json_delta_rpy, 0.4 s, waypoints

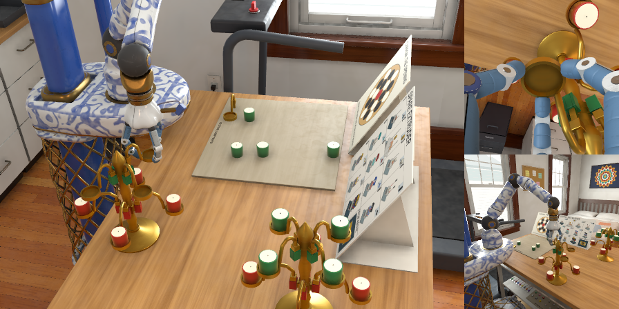R 281 -378 224, 0 -1 -100, -20 -98 1, 41, tips 0 -27 146, 26 15 146, -24 15 146. Base. Camera 832 -1457 1050, -24 78 -58, 97 25 -6

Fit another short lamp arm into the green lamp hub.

{"arm": {"position": {"x": 0.3, "y": -0.3, "z": -4.9}, "grip": 0.18, "thumb": {"thumb_x": 0.0, "thumb_y": 14.9, "thumb_z": -5.7}, "index": {"index_x": -19.3, "index_y": -11.8, "index_z": -8.8}, "middle": {"middle_x": 17.6, "middle_y": -8.5, "middle_z": -7.9}}, "base": {"forward": 0.3, "left": 0.1, "turn_left": 0.0}}
